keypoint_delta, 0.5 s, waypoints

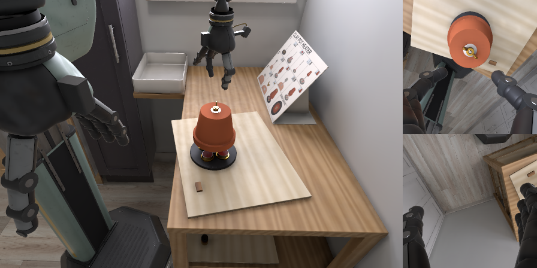R -156 232 207, 0 100 0, 30 0 95, 126, tips 0 -75 145, 23 74 147, 0 74 147, -23 74 147. L 51 328 644, 0 100 0, 45 0 -89, 60, tips 0 39 145, 23 -102 129, 0 -39 146, -23 -101 131. Base. Camera 642, 1 64 77, 100 -1 0

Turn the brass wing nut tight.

R500500500t500500500i500500500m500500500 L500447499501501497497500505t500501500i500500500m500499500r500498498 B500500500
